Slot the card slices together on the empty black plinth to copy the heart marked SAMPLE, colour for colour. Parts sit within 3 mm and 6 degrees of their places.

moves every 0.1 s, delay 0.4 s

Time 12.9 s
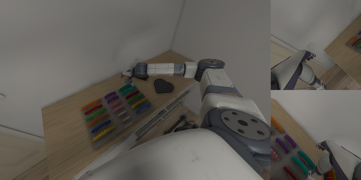C550 R487627374495599511431488571096t515488623i521606624m504606625r487607622l472604602e586568333 L351549241500600500545500411096t515512623i521394624m504394625r487393622l472396602e376558163 E474550

R504503499
hold
R500500500500500500500
hold
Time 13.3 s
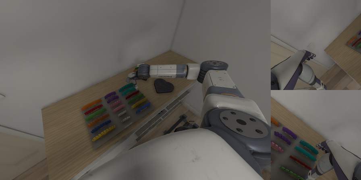C550 R495632372500600500443500582096t515488623i521606624m504606625r487607622l472604602e588568332 L351549241500600500545500411096t515512623i521394624m504394625r487393622l472396602e376558163 E474550

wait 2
Ri501500500r500487501l500497502
Ri502500500m501500500r500460494l502476507
Rm502500500r502439468l506444494
Ri502500500m502500500r503448451l507438465
Rr502474452l505460454
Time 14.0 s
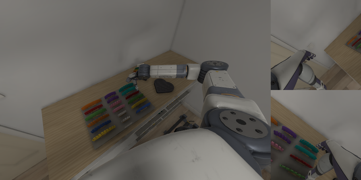C550 R495632372500600500443500582096t515488623i521606624m504606625r488604622l472604602e588568332 L351549241500600500545500411096t515512623i521394624m504394625r487393622l472396602e376558163 E474550

Rr501494473l502489463
Rl500500487
Rt501502501i497497501m498497500r500501498
Rt499510501i498496501m498486501
